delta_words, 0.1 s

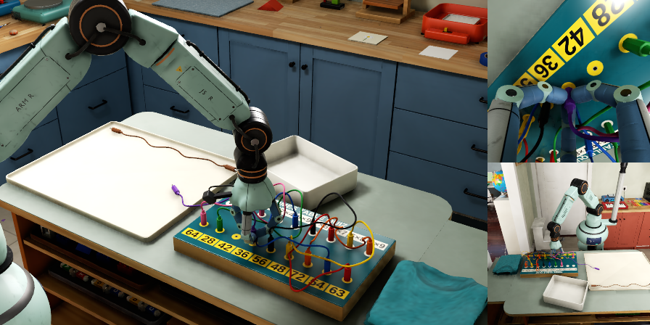R 4 813 1124, 0 100 1, 28 -1 96, 7, tips 0 -11 132, 10 6 133, -11 6 132. Base. Camera 1669, -1 49 87, 100 2 0

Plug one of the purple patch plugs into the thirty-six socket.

R down 7 tipaway 0 open 5t500519484i474485473m526486474 B500500500
